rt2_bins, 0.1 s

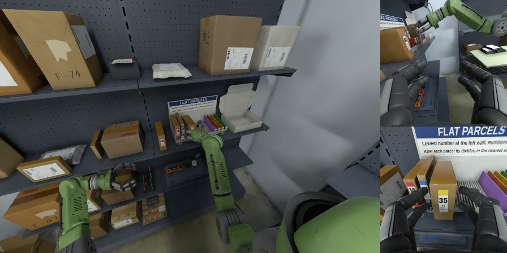R 724 -252 1151, 94 5 -34, 5 -100 0, 60, tips 18 -38 147, 18 38 147, -18 38 147, -18 -38 147. L 573 126 1064, 0 -99 -12, -99 2 -17, 65, tips 18 40 147, 18 -40 147, -18 -40 146, -18 40 146. Base. Head -19 36. Camera 118 -28 1652, 76 -26 -59, -32 -95 0

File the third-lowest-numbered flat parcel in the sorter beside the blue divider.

0 122 127 128 130 116 128 134 128 128 128 128 128 128 128 128 128 128 128 128 128 128 128 128 128 128 123 128 128 128 128 128 128 128 128 128 128 128 128 128 128 128 128 128
